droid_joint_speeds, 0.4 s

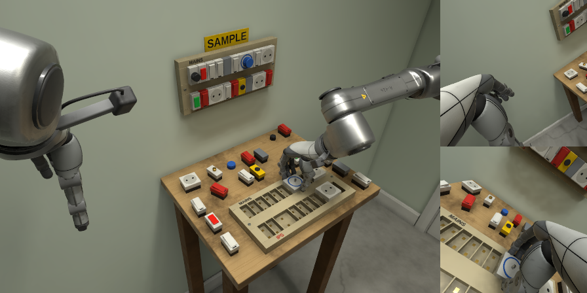R joints 68 58 -69 125 -134 81 -94, 529 -130 41, 1 5 -100, 100 -1 1, 40, tips 13 18 134, 25 74 135, 6 74 135, -12 75 131. L joints 46 90 -9 114 -94 90 -143, 501 364 315, 0 0 -100, -100 0 0, 104, tips 9 10 133, 25 -112 135, 6 -113 135, -11 -113 131. Torso joints 632. Base. Camera 140 355 605, 67 -43 -60, -56 -83 -2

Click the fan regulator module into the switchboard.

[0.05, 0.01, 0.03, 0.01, 0.07, 0.03, -0.01, 0.58, -0.004, -0.048, 0.009, 0.002, 0.031, 0.007, 0.000, 0.016, 0.004, 0.000, 0.008, 0.000, -0.02, 0.02, 0.02, 0.01, 0.01, -0.01, 0.00, 0.00, 0.000, 0.000, 0.000, 0.000, 0.000, 0.000, 0.000, 0.000, 0.000, 0.000, 0.000, 0.000, 0.001, 0.000, 0.000, 0.000]
